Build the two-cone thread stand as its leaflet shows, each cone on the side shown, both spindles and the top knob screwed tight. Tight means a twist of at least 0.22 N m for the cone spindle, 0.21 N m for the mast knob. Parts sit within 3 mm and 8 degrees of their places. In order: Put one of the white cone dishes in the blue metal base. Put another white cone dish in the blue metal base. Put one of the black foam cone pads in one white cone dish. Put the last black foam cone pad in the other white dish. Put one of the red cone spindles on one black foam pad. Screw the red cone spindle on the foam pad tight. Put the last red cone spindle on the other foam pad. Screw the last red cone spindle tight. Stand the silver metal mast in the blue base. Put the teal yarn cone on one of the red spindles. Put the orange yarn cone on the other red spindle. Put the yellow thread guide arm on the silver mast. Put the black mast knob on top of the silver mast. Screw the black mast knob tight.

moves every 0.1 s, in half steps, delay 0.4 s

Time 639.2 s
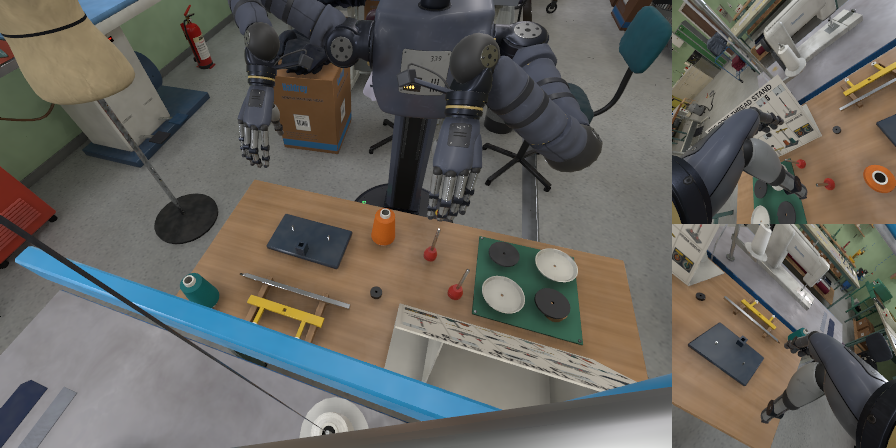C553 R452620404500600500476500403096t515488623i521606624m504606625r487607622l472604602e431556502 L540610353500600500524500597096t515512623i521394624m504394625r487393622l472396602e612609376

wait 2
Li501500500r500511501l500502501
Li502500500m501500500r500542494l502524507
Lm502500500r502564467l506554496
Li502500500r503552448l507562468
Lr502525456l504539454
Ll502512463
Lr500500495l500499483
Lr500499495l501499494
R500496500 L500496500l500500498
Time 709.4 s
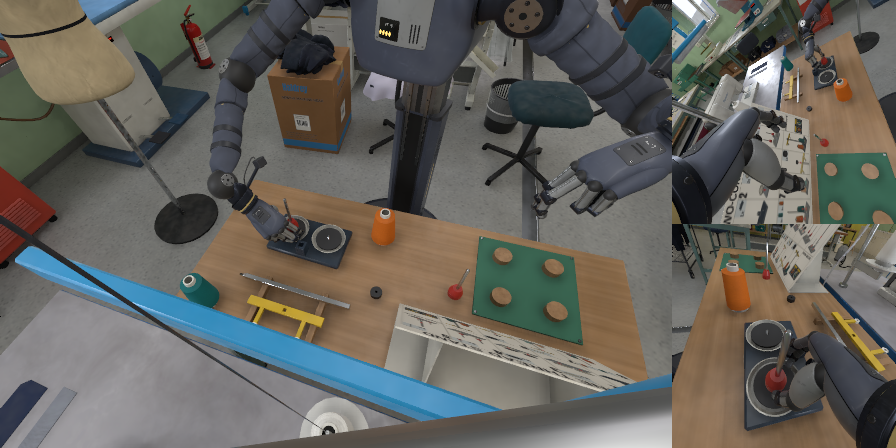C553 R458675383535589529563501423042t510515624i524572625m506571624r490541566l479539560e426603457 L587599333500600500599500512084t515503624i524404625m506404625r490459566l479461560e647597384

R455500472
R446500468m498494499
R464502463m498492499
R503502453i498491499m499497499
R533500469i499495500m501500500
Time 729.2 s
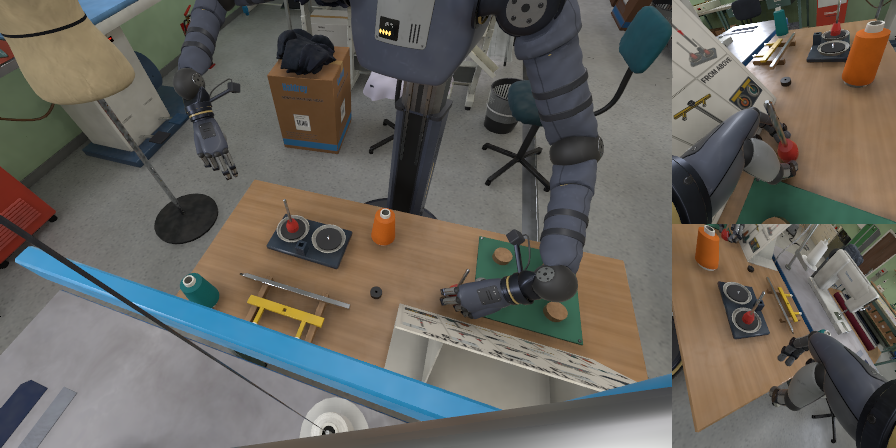C553 R416644413500600500537500407042t515518624i524575625m506575625r490540566l478539560e415569508 L562682333488591539596500528036t515478624i524428625m506428625r490460567l479461560e624620386

Lt500496499i499503499m500501500r500500499
Lt501486497i499507498m500503498r500500498l500500498
Lt502479495i499510498m500506497r500500497l501500497
Lt502478494i499511497m500508497r500500497
L500498500t502484496i499509498m500506498r500500497l501499497
L500484500t502486497r500500497
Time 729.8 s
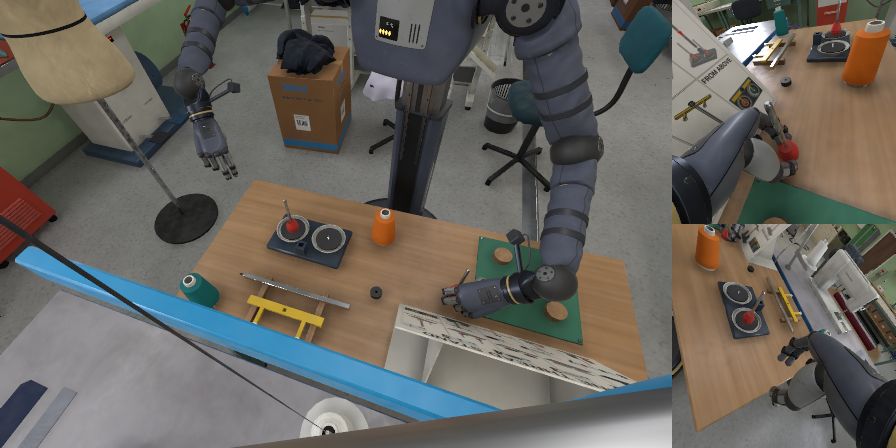C553 R416644413500600500537500407042t515518624i524575625m506575625r490540566l478539560e415569508 L562682333489591539596500528030t515478625i524432625m506433626r490460566l479461560e624620386

L497466501r500500497l500500498
L483442510500498500500r500500497l500500498
L463426521500494500500t502485496l500500498
L435434535500490500500t502483496i498510498m499507498r500499497l500499498
L411450549500486500500t503481495i498511497m499508497l500499498e484520521
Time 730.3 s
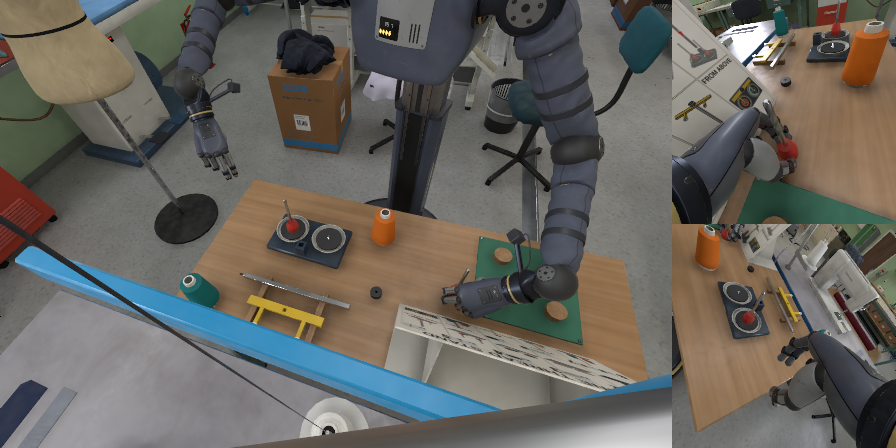C553 R416644413500600500537500407042t515518624i524575625m506575625r490540566l478539560e415569508 L562681333489591539596500528027t515475624i524433626m507433625r490460562l479460556e625620387

L398462554500486500500t503480494l500499498
L395468555502486501500r499499498
L395472555501484503500l500499499
L395476555499484502500e442536523
L395478557500484500500e431538524
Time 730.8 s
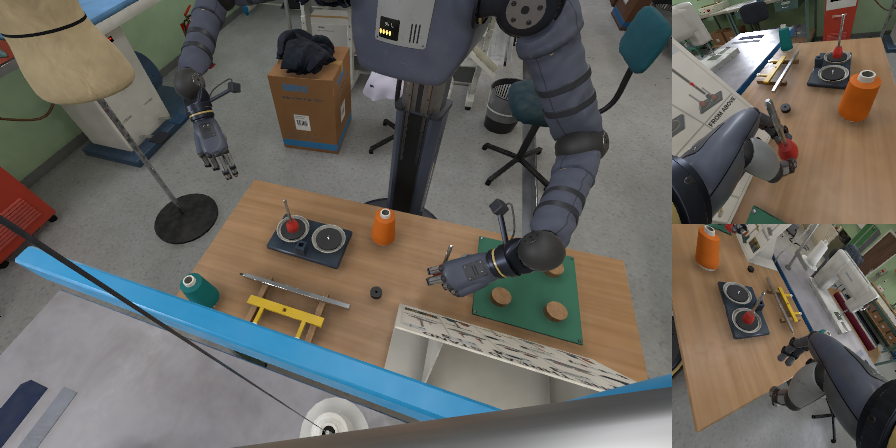C553 R416644413500600500537500407042t515518624i524575625m506575625r490540566l478539560e415570508 L549665340486592538594500535027t515475624i524433626m506433625r491459558l479460553e627620390

L395480557502484501500i498512496r500499499e423536526
L395484557502484501500e417532530
L395488557500484500500
L395498555500484500500e427516518
L403512554499486502500e450504489
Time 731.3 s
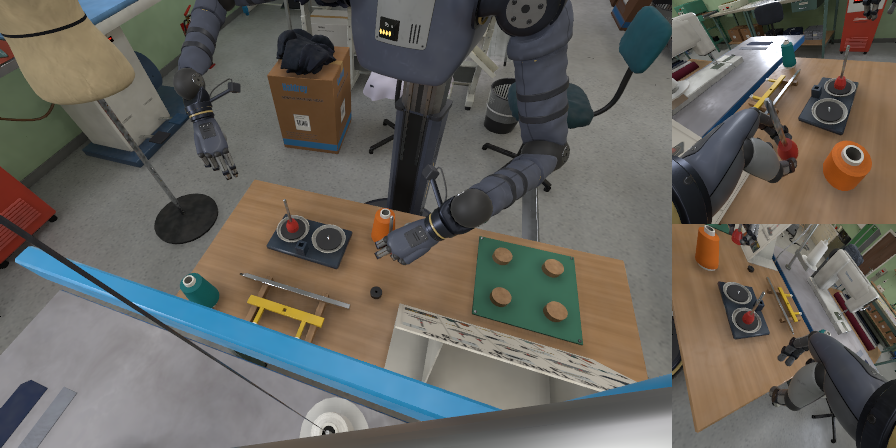C553 R416644413500600500537500407042t515518624i524575625m506575625r490540566l478539560e415570508 L519657355481591536588500548026t515474624i524433626m506433625r490458556l478458551e612629395

L426532540497490501500e474498475
L452546525500492500500e482500490
L477542514e491502507
L492528508499498502500e499502508
L501514503t501481495e502500505
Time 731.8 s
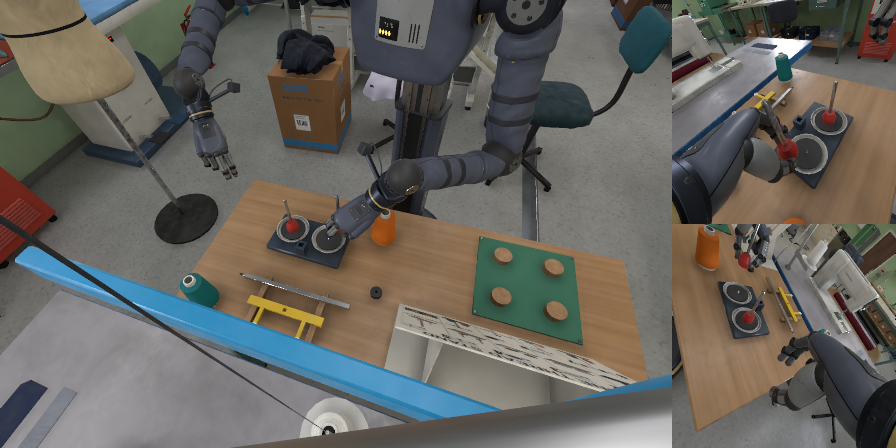C553 R416644413500600500537500407042t515518624i524575625m506575625r490540566l478539560e415570508 L489656370475591533580499560026t515474624i524433625m506433625r490457556l478458551e592635399

L503504499
L501502498
hold
hold
hold
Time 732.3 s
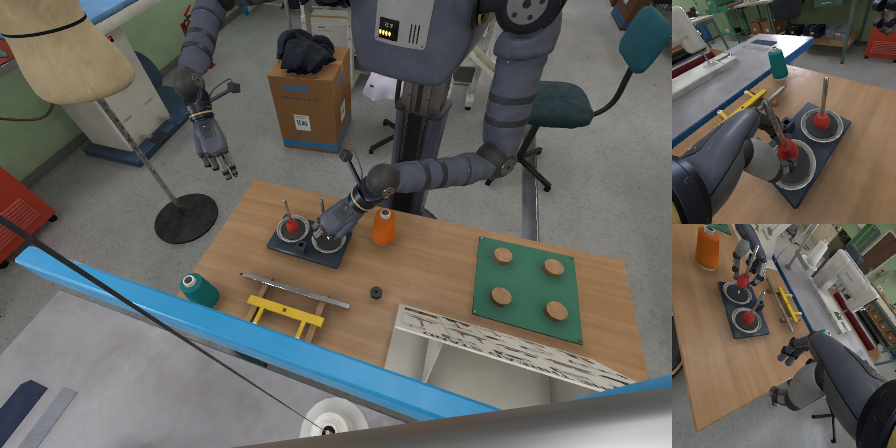C553 R416644413500600500537500407042t515518624i524575625m506575625r490540566l478539560e415570508 L482665374474591532577500563026t515474624i524433625m506433625r490457556l478458551e589635399

L502510501
L502520501498500499500
L504526502
L504526502498500499500
L503526499
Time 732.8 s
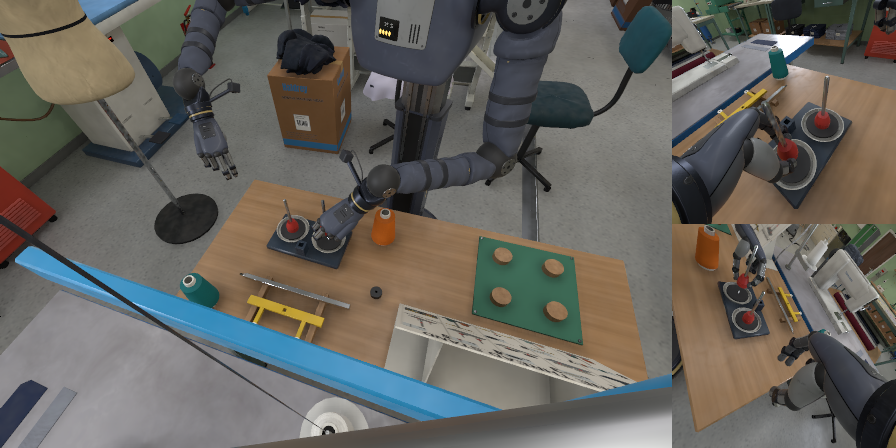C553 R416644413500600500537500407042t515518624i524575625m506575625r490540566l478539560e415570508 L482665374474591532577500564026t514474624i524433625m506433625r490457556l478458551e589635399

L500522500
L500516500e502500494
L500512500e506498487
hold
L501502498
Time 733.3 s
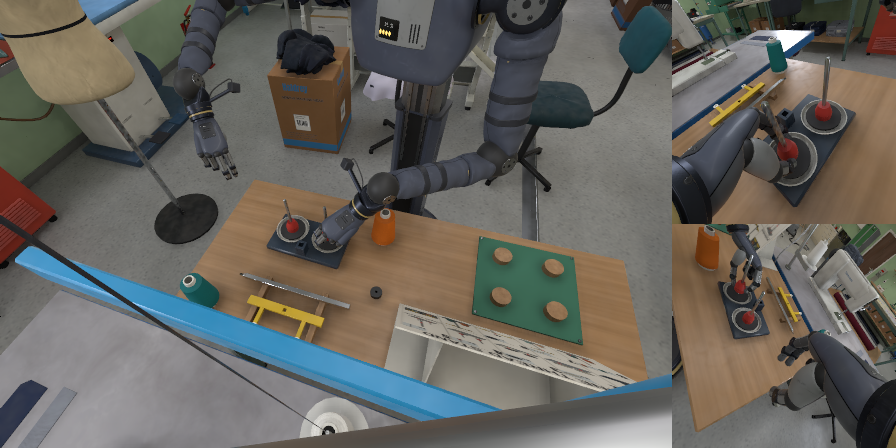C553 R416644413500600500537500407042t515518624i524575625m506575625r490540566l478539560e415570508 L483673374474592530577501563026t514475624i524433625m506433625r490457556l478458551e590635400

hold
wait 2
L501502498500508500500
L501502498500516500500
L499502497500526500500
L499500497500536500500
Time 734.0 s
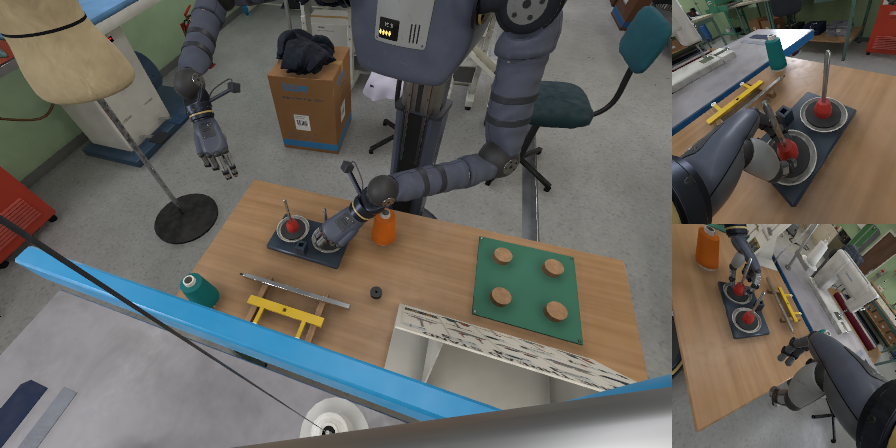C553 R416644413500600500537500407042t515518624i524575625m506575625r490540566l478539560e415570508 L483674374474592530577501563026t515475624i524434625m506433624r490457556l478458551e591635399

L499500497500544500500
L496502498500552500500
L496500498500556500500
L497500497500556500500
L496502498500556500500
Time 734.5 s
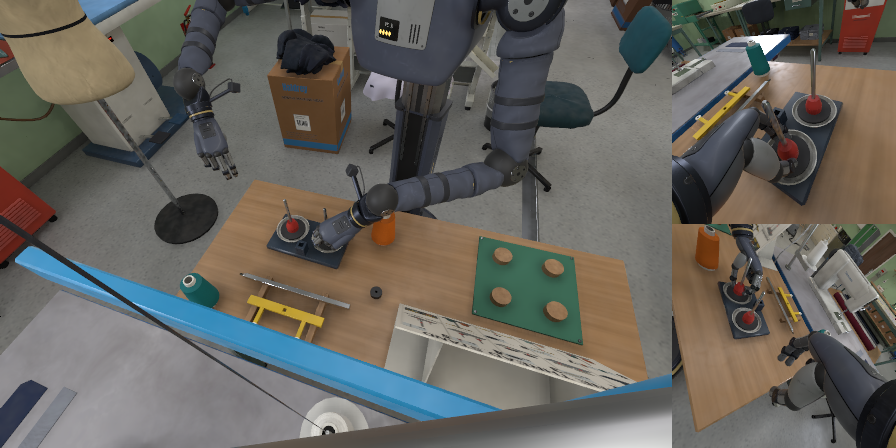C553 R416644413500600500537500407042t515518624i524575625m506575625r490540566l478539560e415570508 L483674374482592535590501544026t515475624i524433625m506434624r490457556l478458551e591632389

L498500499500556500500
L498500499500554500500t500480494i499511497m500506498
L498500499500554500500
L498500499500546500500
L498500499500536500500t499486496i498509498m500505499
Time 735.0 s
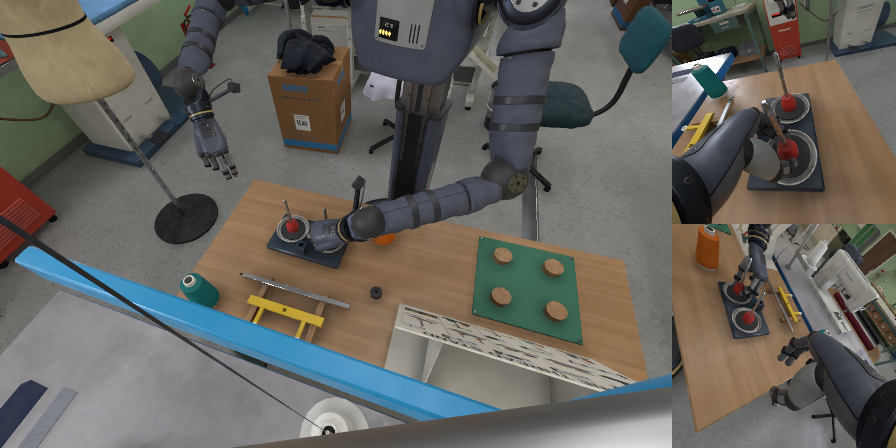C553 R416644413500600500537500407042t515518624i524575625m506575625r490540566l478539560e415570508 L483674374503592539600500493026t516475624i524433625m506434624r490457556l478458551e583624372

L500500500500520500500t500495499i499503499m500502499
Lt500501500i500499500m500499500
Lt500502500i500498500m500498500
L501502498501498498500t500503500i500497500m500497500
L501504498506486496500t500504500i500497500m500497500
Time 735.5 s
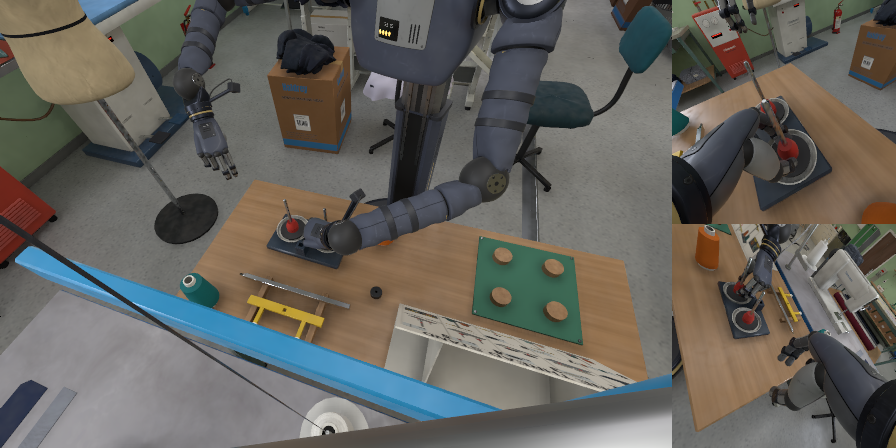C553 R416644413500600500537500407042t515518624i524575625m506575625r490540566l478539560e415570508 L482674374518592535588500453027t516474624i524432625m506433625r490457556l478458551e568618366

L500504496511472494500t500503500
L498502484510466498500r500501502l500501502
L499500473504464500500r500501503l501502503
L515500470500464500500t499500500m500499500r500502507l501502506
R500500500 L531500479500464500500r500501506l500501503
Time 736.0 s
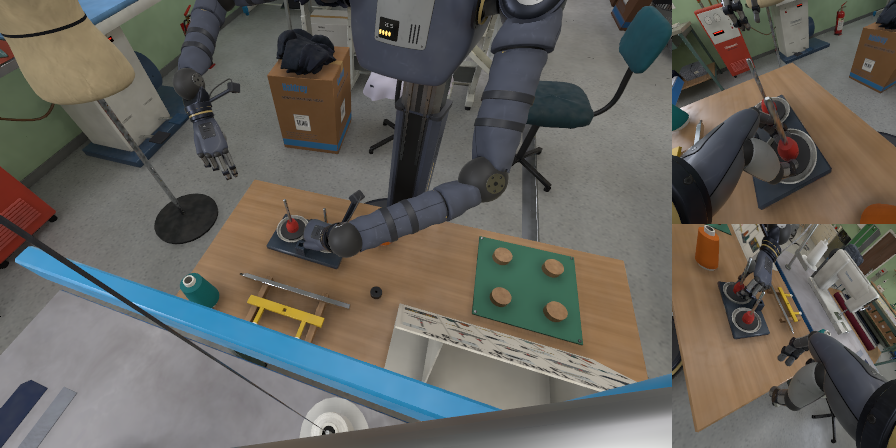C553 R416644413500600500537500407042t515518624i524575625m506575625r490540566l478539560e415570508 L483675374517590539591500460035t516478624i524428625m506429625r490457556l478458551e568619367

L524500510500464500500i499500500
L509502545500464500500r500500502l500500502
L504502565500464500500i500505499r500500502l501501502
L500502565500466500500l501501502
L473502536501466498500i500506499m501504500l501500502
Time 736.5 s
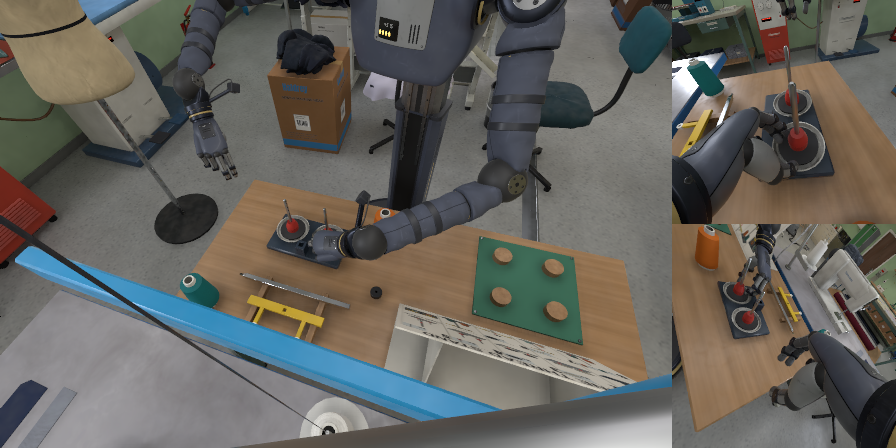C553 R416644413500600500537500407042t515518624i524575625m506575625r490540566l478539560e415570508 L485675368503589545600500493039t515479624i524424626m506427625r490460563l478460556e580622369

L450500500501464498500i500501500m501507500
L472500470500464500500i500499500m501503500
L509502454500466500500m500501500r500500501
L529500443499464502500t498499500m500499500
L535498443497464501500m499498500
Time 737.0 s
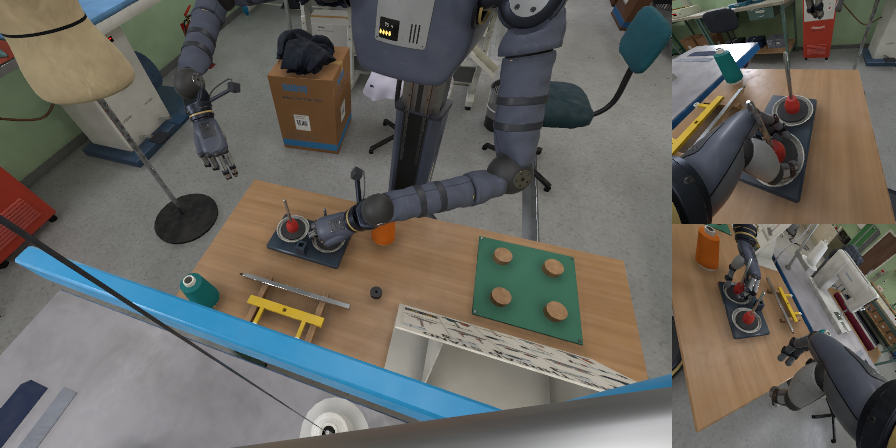C553 R416643413500600500537500407042t515518624i524575625m506575625r490540566l478539560e415570508 L479675379486589543595500532036t515479624i524429625m506427625r490460565l479461559e587629381

L545500482498472499500t494491499m500498500
L547502527500480500500t498495499m500499500
L516500544t500499500
L478498545
L462500551i501502500
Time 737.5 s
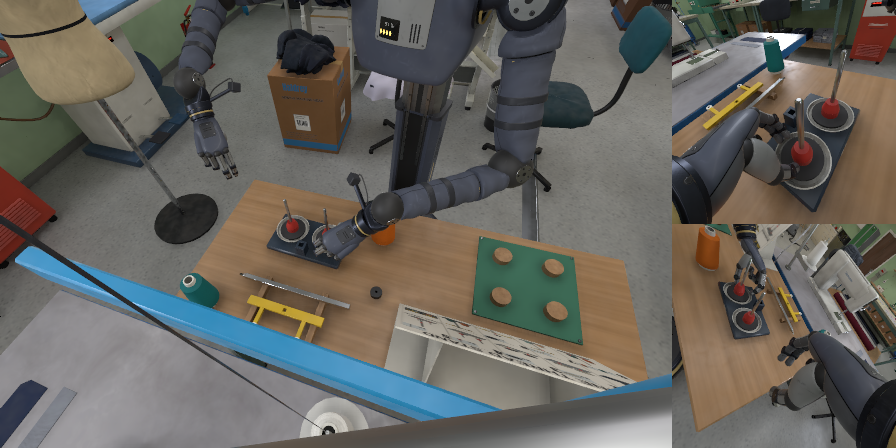C553 R416643413500600500537500407042t515518624i524575625m506575625r490540566l478539560e415570508 L484675368473589537581500558039t515481625i524427625m506428625r490460566l479461559e593631387

L464502552501502498500i501507500
L458502521i500506500m500504500
L456500481i500501500m500506499e458494460
L486500461e488486447
L524502456m500501500e523488462
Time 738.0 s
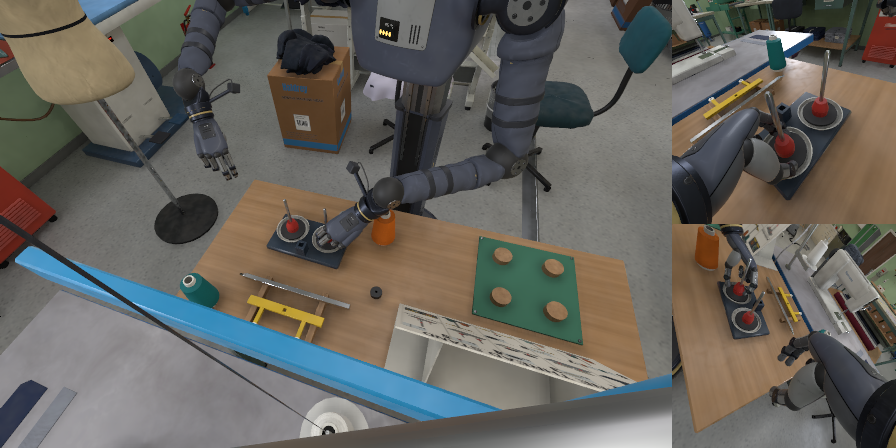C553 R416644412500600500537500407042t515518624i524575625m506575625r490540566l478539560e415570508 L482675379471589535577500564040t514479624i524426625m506422626r490460566l479461559e593635399

L536500452m500499500
L537498451t493495499
L543498482t493491499
L544500524
L512502542t500499500
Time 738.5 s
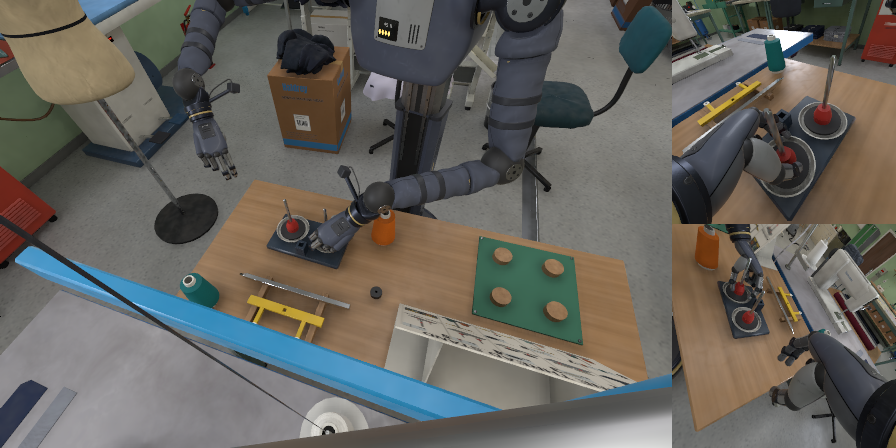C553 R416644413500600500537500407042t515518624i524575625m506575625r490540566l478539560e415570508 L480675373471589536577499564043t521486625i524428625m506428625r490460566l479461559e591633392

L477500542t502500500
L464500552t502501500
L464500552
L458500521i500506500
L456500481i500501500m500506500
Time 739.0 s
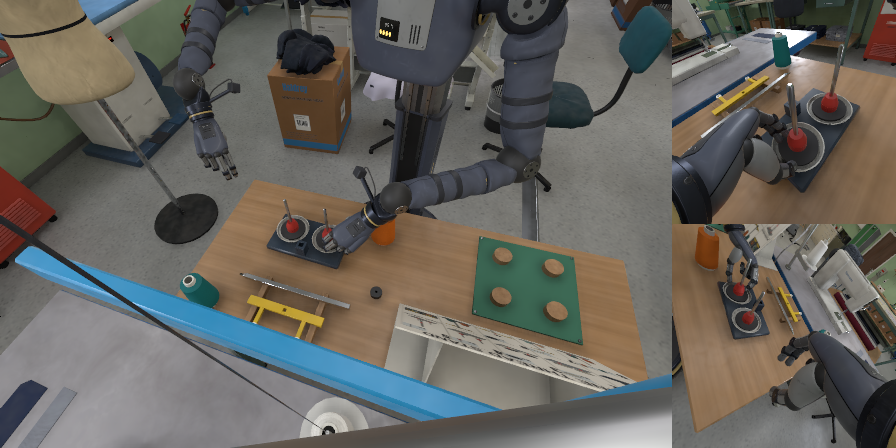C553 R416643412500600500537500407042t515518624i524575625m506575625r490540566l478539560e415570508 L488675373471589534577500564038t514479624i523424626m506427625r490460566l479461559e599632392

L486500461
L523502458m500501500
L536500452
L537498451t493495499m500499500
L543498482t493491499
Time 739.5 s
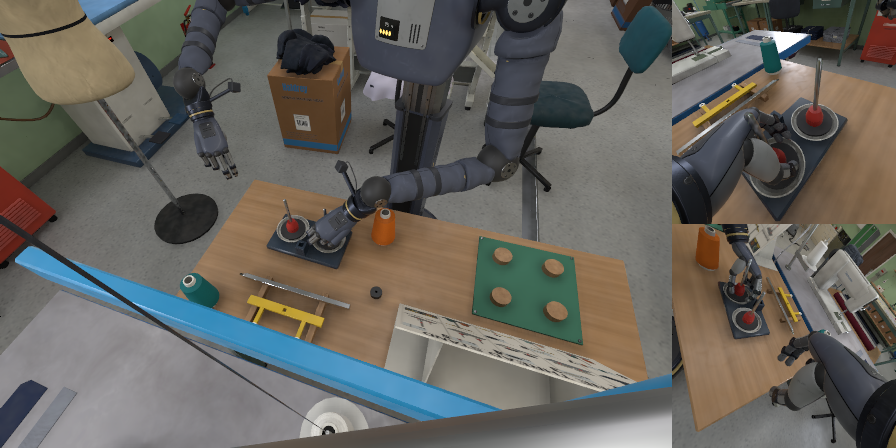C553 R416643413500600500537500407042t515518624i524575625m506575625r490540566l478539560e415570508 L477675376471589535577500563037t515479624i524428625m506427625r490460566l479461559e589634395

L544500524
L513502541t500499500
L475498542t501501500
L462500551
L464500552
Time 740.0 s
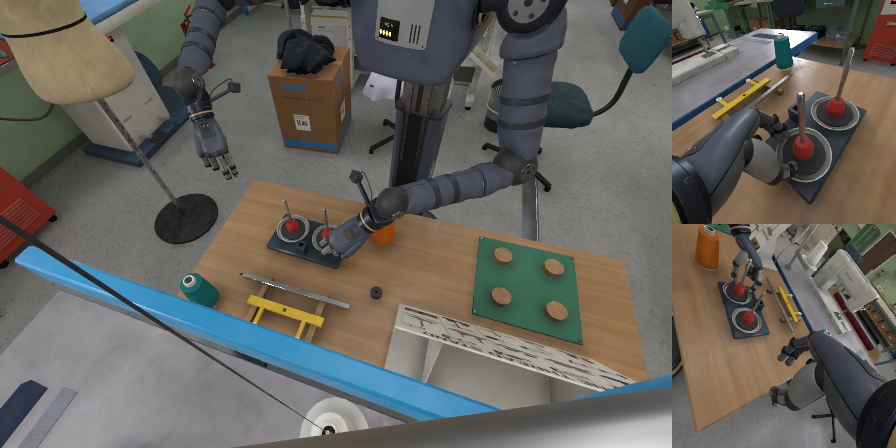C553 R416644412500600500537500407042t515518624i524575625m506575625r490540566l478539560e415570508 L488675369471589535577500564037t514479624i524427625m506427625r490460566l479461559e596632389

L458502521i500506499m501504499
L456502481i500501500m501506499
L486500461
L523500458m500501500
L536500452m500499500
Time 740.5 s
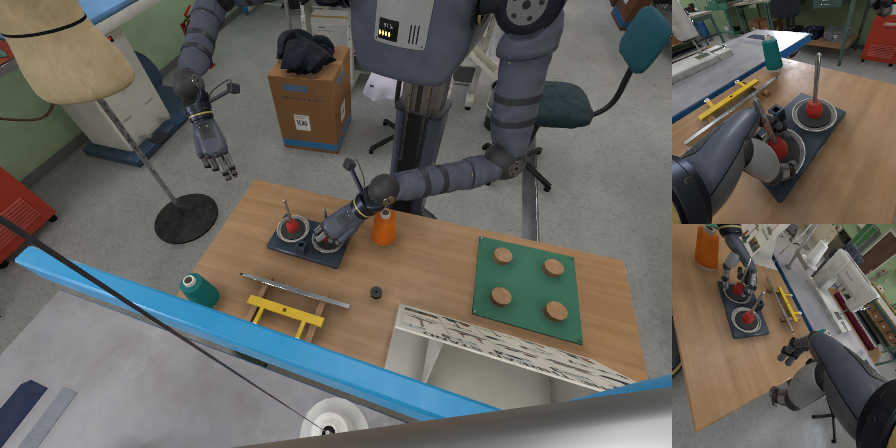C553 R416644412500600500537500407042t515518624i524575625m506575625r490540566l478539560e415570508 L481675380471589535577500564039t514479624i524427625m506424626r490460566l479461559e594634397

L537498451t494495500
L543498482t494491499
L542500523
L513500541t500499500
L477498542t501501500
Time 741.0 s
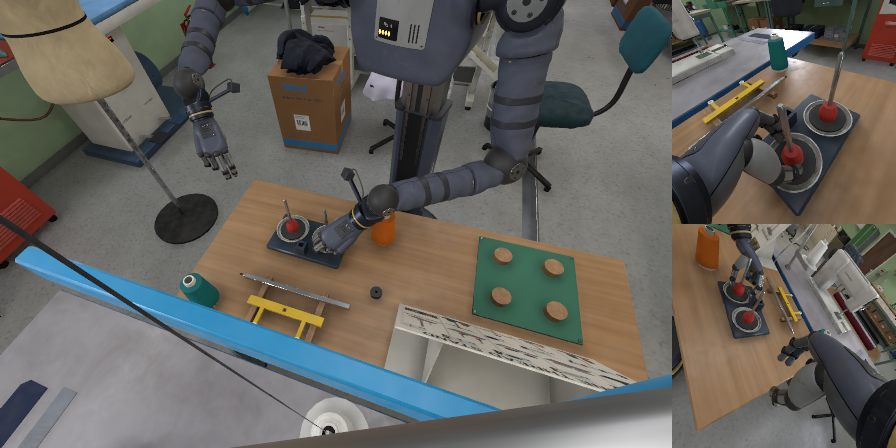C553 R416644413500600500537500407042t515518624i524575625m506575625r490540566l478539560e415570508 L483675370471589535577500564044t518486625i524427625m507427625r490460566l479461559e592633391

L462500551
L462500551i501507499
L458500521i500506499m500504500
L457500479i500501500m500506499
L484500461
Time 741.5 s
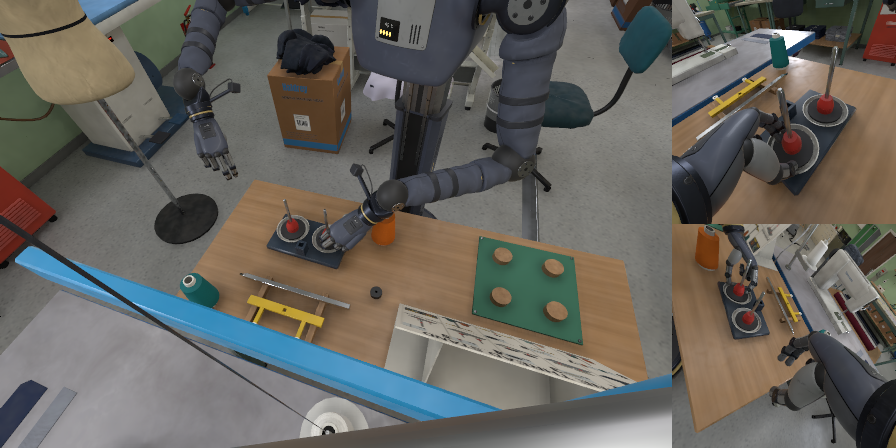C553 R416644412500600500537500407042t515518624i524575625m506575625r490540566l478539560e415570508 L486675375471589534577500564041t514479624i524421626m507425625r490460566l479461559e597633394

L519500460m500501500
L526500474m500499500
Lt494496500
Lt493493499
Lt494492499
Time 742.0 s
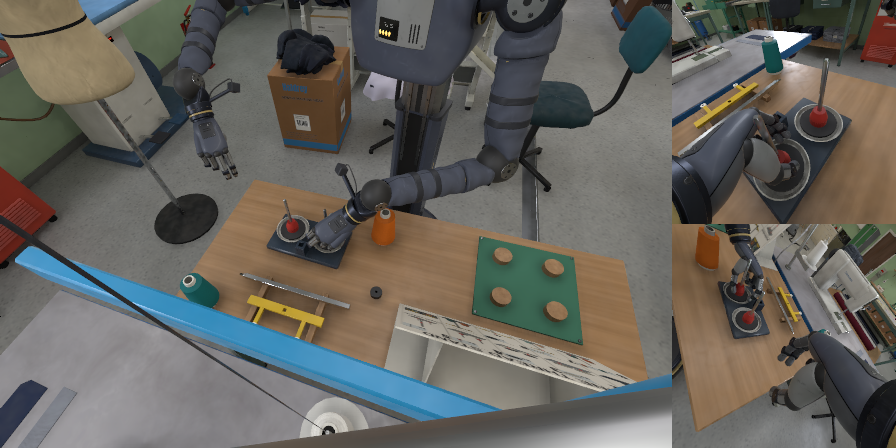C553 R416644413500600500537500407042t515518624i524575625m506575625r490540566l478539560e415570508 L478675375471589536577500563038t519481624i524428625m507428625r490460566l479461559e588634394

Lt495491499
Lt495490499
L506500481t496489498
L518500460t496488498e515488470
L530500467t496487498
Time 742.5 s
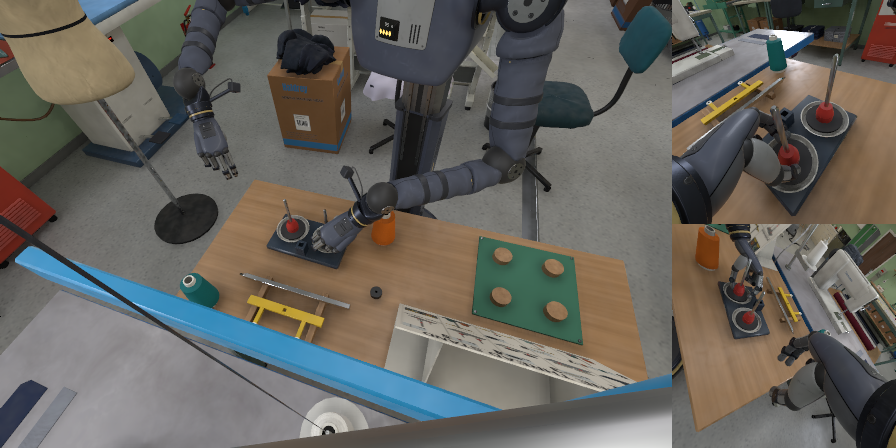C553 R416644413500600500537500407042t515518624i524575625m506575625r490540566l478539560e415570508 L481675373471589535577500563043t516485625i524428625m507427625r490460566l479461559e591633393

L543500506t499489498
L532502538t502502501
L494500543t503506501
L469498546
L463500556t502504501
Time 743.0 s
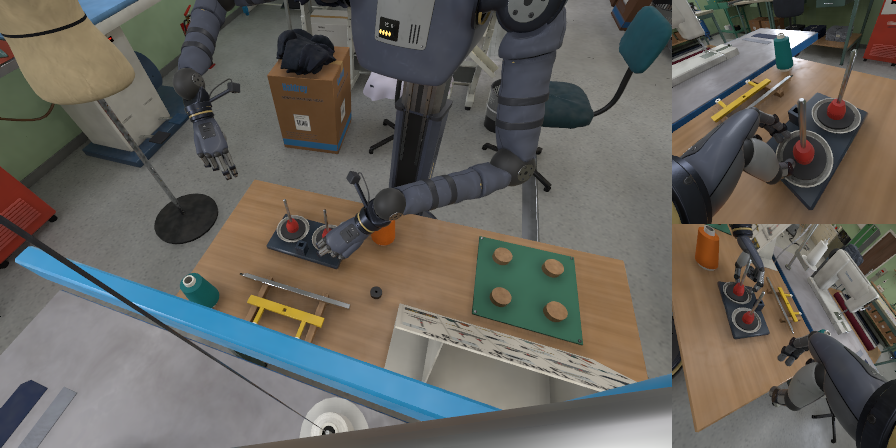C553 R416644412500600500537500407042t515518624i524575625m506575625r490540566l478539560e415570508 L487675369471589535577500564030t512473623i524428625m507427625r490460566l479461559e598631390

L462502538i500508499m500502500
L455502498i500503499m500506499
L470500468i499500500m500504500
L505500459i500499500m500501500
L531500454
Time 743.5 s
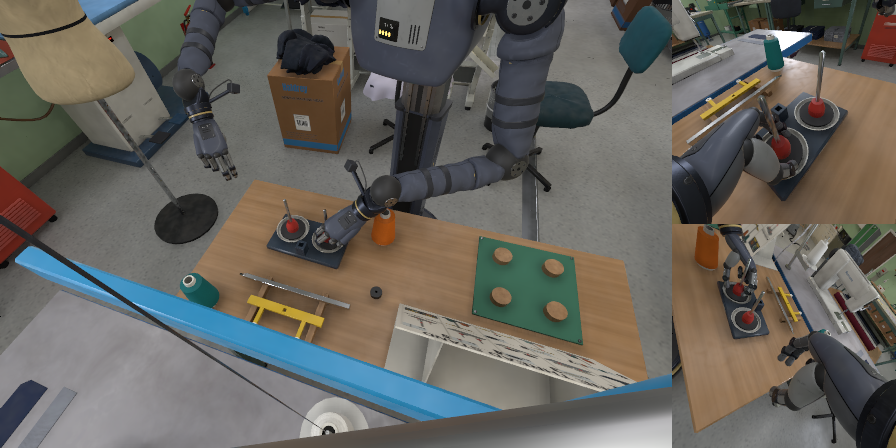C553 R416644412500600500537500407042t515518624i524575625m506575625r490540566l478539560e415570508 L481675379471589535577500564038t515479625i524427625m506425625r490460566l479461559e593634397

L536498448t496498499m500499500
L540496463t493492498
L547498503t494490498
L531502535t499497499
L492500543t501500500
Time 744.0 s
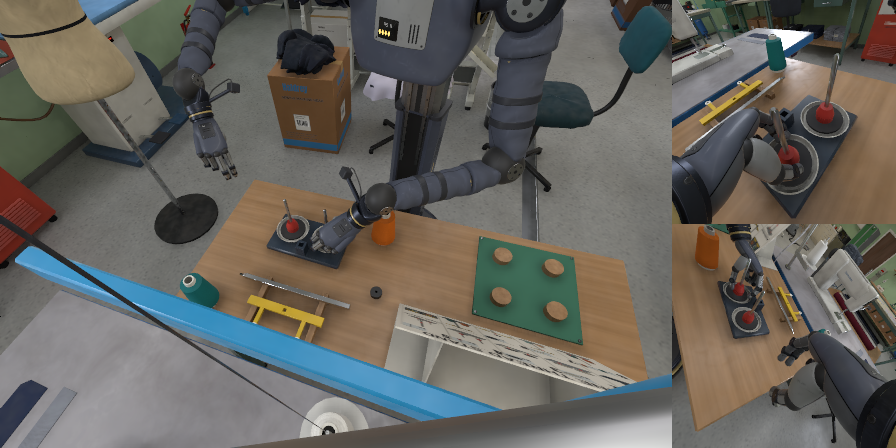C553 R416644413500600500537500407042t515518624i524575625m506575625r490540566l478539560e415570508 L481675372472589536577499563045t520487625i524428625m506428625r490460566l479461559e591633392

L467500545
L463500556t501501501
L462502538i500507500
L454502500i500503500m500506499
L469500467i500500501m500504500
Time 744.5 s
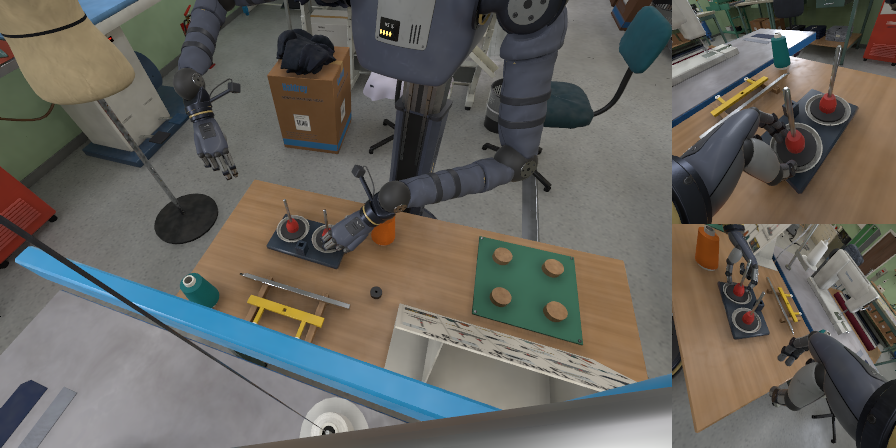C553 R416644412500600500537500407042t515518624i524575625m506575625r490540566l478539560e415570508 L486675375471589534577501564040t515478624i524422626m506426625r490460566l479461559e596633395

L505500459i500499500m500501500
L533500455
L536498446m500499500
L541498461t492493499
L548498501t493490498
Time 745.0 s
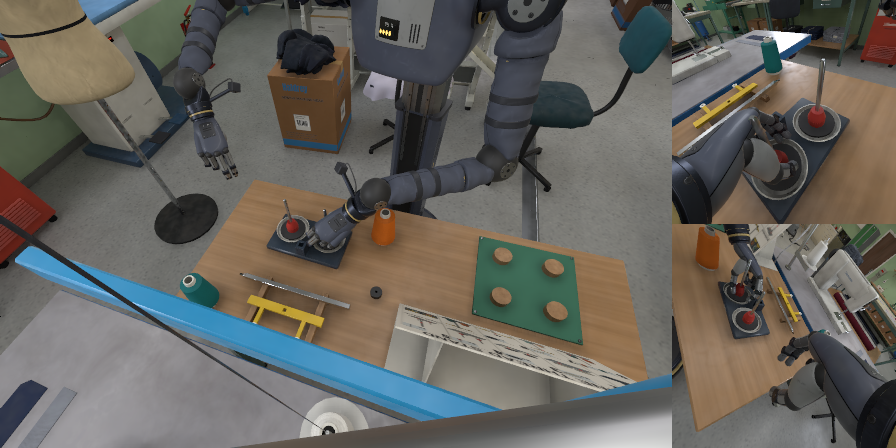C553 R416644413500600500537500407042t515518624i524575625m506575625r490540566l478539560e415570508 L478675375471589535577500563037t516480625i524428626m506428625r490460566l479461559e588634395

L531502535t498497499
L492500543t501500500
L467500547
L462500558
L462502538i501506499
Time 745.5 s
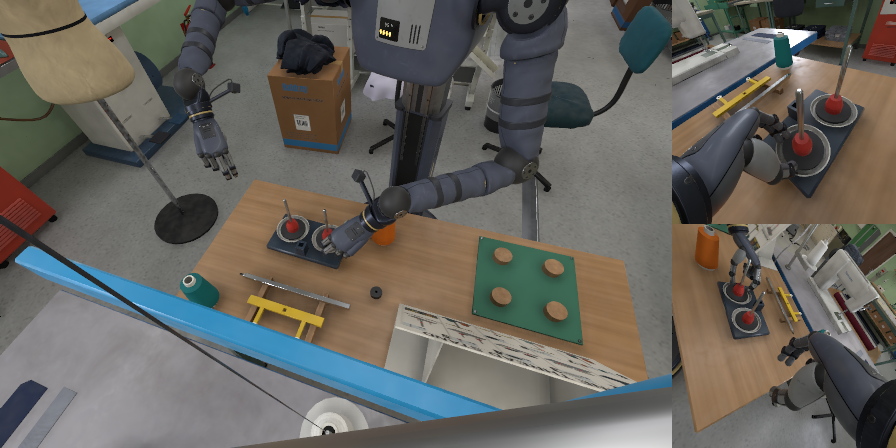C553 R416644412500600500537500407042t515518624i524575625m506575625r490540566l478539560e415570508 L489675370471589535577500564036t513478624i524427625m506427625r490460566l479461559e598632391

L452502505i500503500
L468500469i500501500m500504500
L507500459m500501500
L533500455i500499500
L536498446m500499500
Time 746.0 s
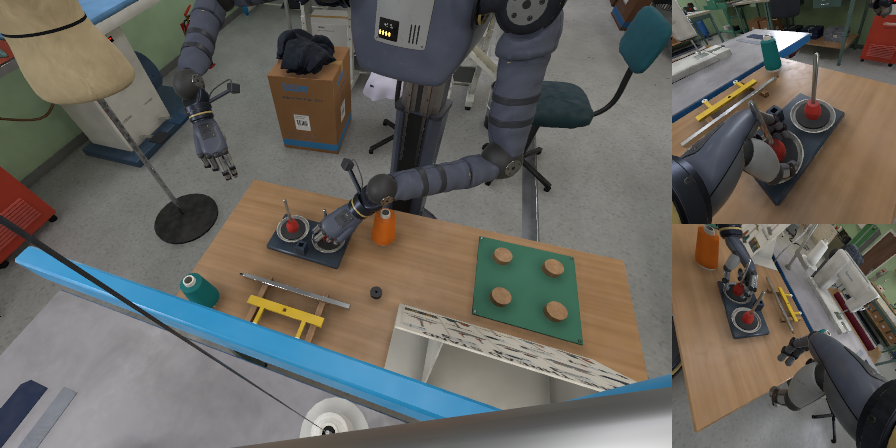C553 R416644413500600500537500407042t515518624i524575625m506575625r490540566l478539560e415570508 L480675379471589535577500564037t514479624i524427625m506426625r490460566l479461559e593634398

L542498459
R502500494 L552498496t490490499
L534502532t497496499
R498500504 L492500543t500499500
L464498548t502501500
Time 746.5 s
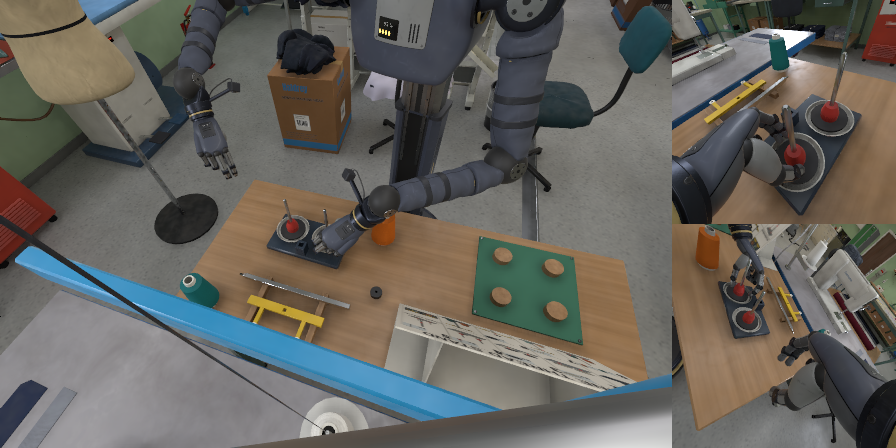C553 R416643413500600500537500407042t515518624i524575625m506575625r490540566l478539560e415570508 L483675369471589535577500564043t518485625i524427625m506427625r490460566l479461559e592633391

L461502559i501502500
L462504538i501506500
L454502502i500503500m501506499
L470500468i500501500m500504499
L507500459i500499500m500501500
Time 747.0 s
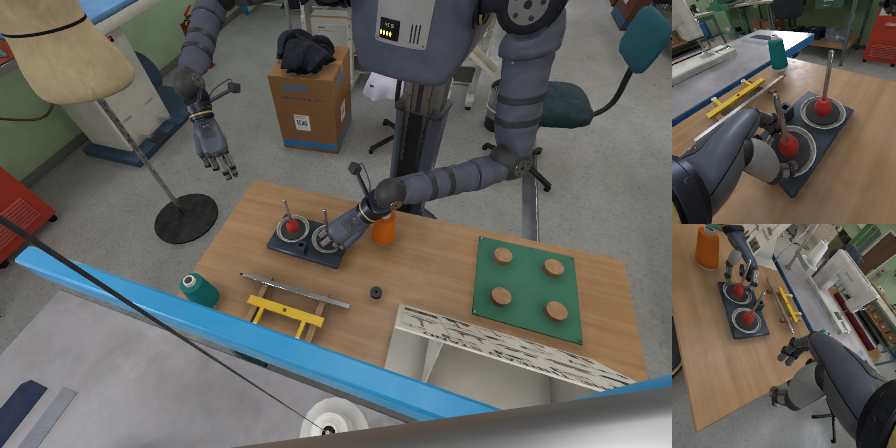C553 R416644412500600500537500407042t515518624i524575625m506575625r490540566l478539560e415570508 L485675376471589534577501564040t514479624i524424626m506424626r490460566l479461559e596633396

L530500456e528488466
L536500448t495498500
L542498459t491495499m500499500
R502500494 L551500498t490489499
L533502534t497496499
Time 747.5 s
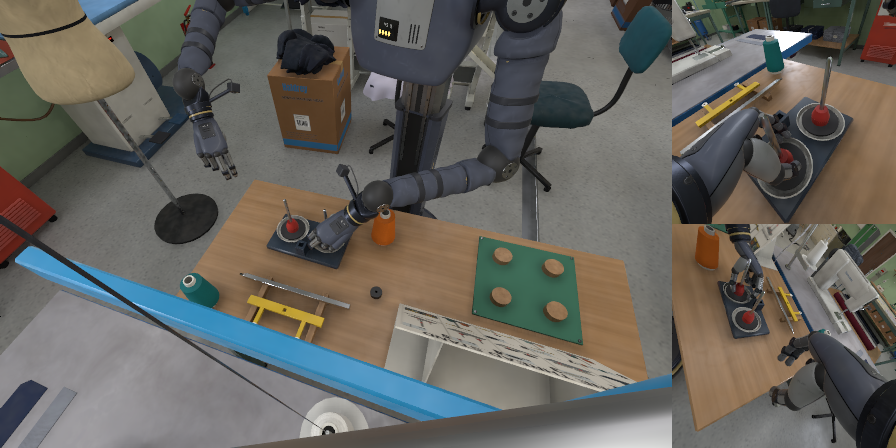C553 R415644413500600500537500407042t515518624i524575625m506575625r490540566l478539560e415570508 L479675374471589536577500563040t522482625i524427625m506428625r490460566l479461559e589634394

L492500543t500499500
L467500547t502501500
L461500559i501503500
R498500504 L461502540i500507499
L451502503m501507499
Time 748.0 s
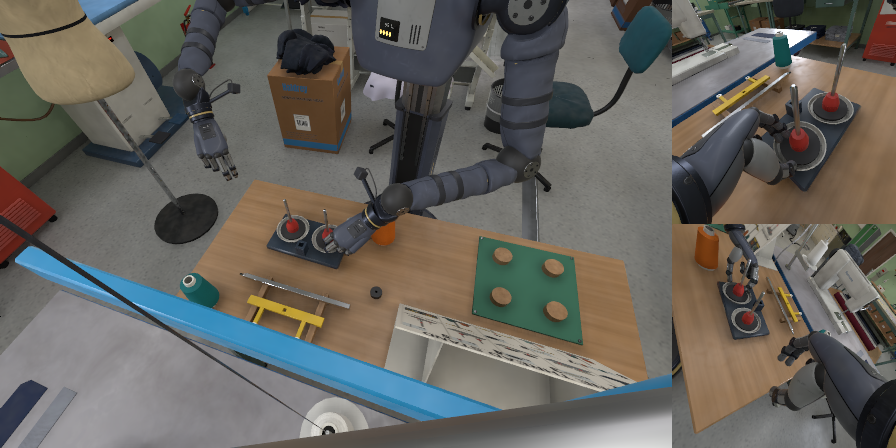C553 R416644412500600500537500407042t515518624i524575625m506575625r490540566l478539560e415570508 L488675372471589534577500564038t513478624i523425625m506427625r490460566l479461559e598632393

L469500467i500501500
L507500459i500499500
L533500455m500500501
L536500446t495499500i500499500
L542498459m500499500
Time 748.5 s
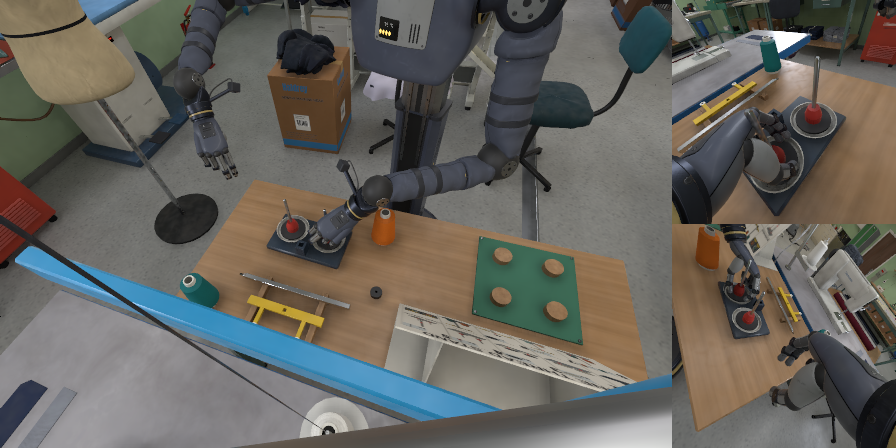C553 R416643413500600500537500407042t515518624i524575625m506575625r490540566l478539560e415570508 L478675377471589535577500564036t515479624i524428625m506427625r490460566l479461559e590634397

R502500494 L551500498t490490499
L531502533t497496499
R499500502 L491500542t500499500
L467498547
L461500559
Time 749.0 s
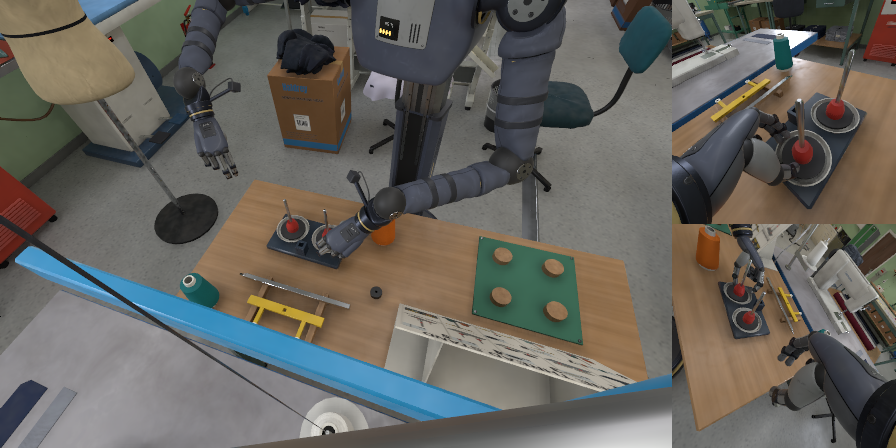C553 R416643413500600500537500407042t515518624i524575625m506575625r490540566l478539560e415570508 L486675368471589535577500564039t515481625i524427625m506427625r490460566l479461559e594632390

L461504540t501500500i501506500
L454502502m501506500
L469500467i500501500m500504500
L505500459
L533500455i500499500m500500499
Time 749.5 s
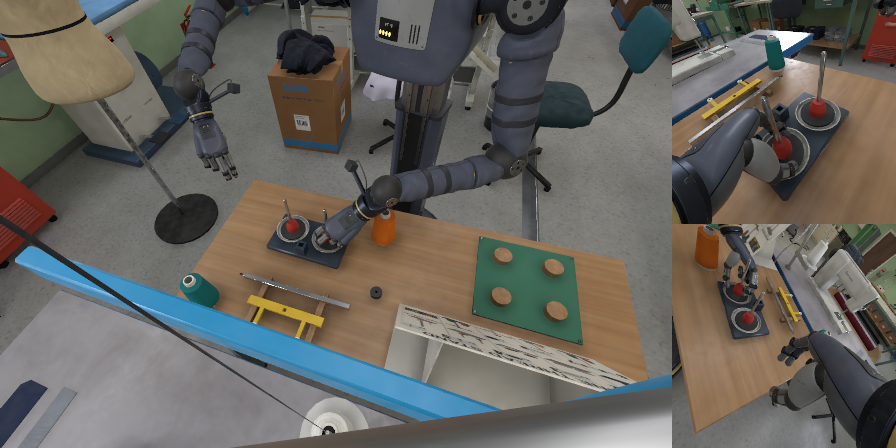C553 R416644412500600500537500407042t515518624i524575625m506575625r490540566l478539560e415570508 L482675379471589535577500564040t514479624i524426625m506422626r490460566l479461559e595634397

L538498447m500499500
L533498460
L522502494t490491499
L506502527495500496500
L489496535487500490500t499499500
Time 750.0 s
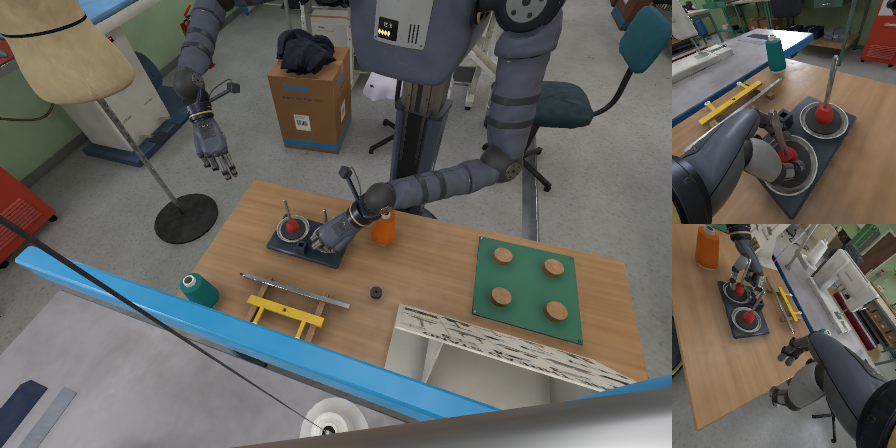C553 R416644413500600500537500407042t515518624i524575625m506575625r490540566l478539560e415570508 L481675372471589536577500563043t524485625i524427625m506428625r490460566l479461559e591633393

L484494526485500489500t501500500
L491498511492500494500
hold
hold
hold
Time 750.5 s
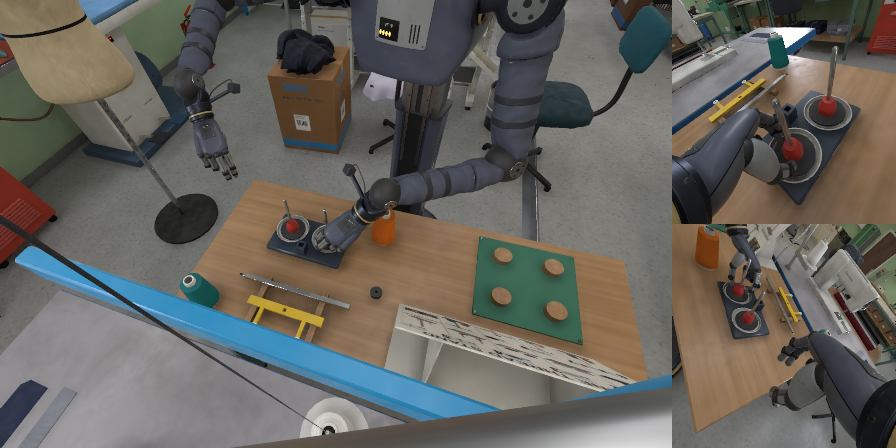C553 R416644413500600500537500407042t515518624i524575625m506575625r490540566l478539560e415570508 L484675373475592530577500564037t514479624i524427625m506427625r490460566l479461559e593633394

hold
Lt500497500i500504500m500504500
L502500501500502500500t500496500i500505500m500505500
Li500505500m500505500
L501500498500500500500t500501500i500505500m500505500
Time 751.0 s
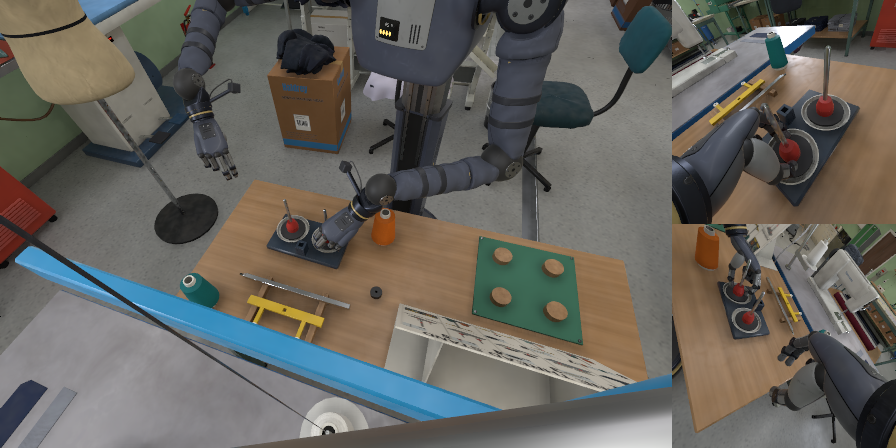C553 R416644412500600500537500407042t515518624i524575625m506575625r490540566l478539560e415570508 L483675374477593528577500564037t515479624i524427625m506427625r490460566l479461559e591634396

Li500501500m500505500
Lm500505500
Lt501493499i499505499m500503499
Lt502481496i498510497m500508496r500500497l500500498
Lt502476494i498513497m499510495
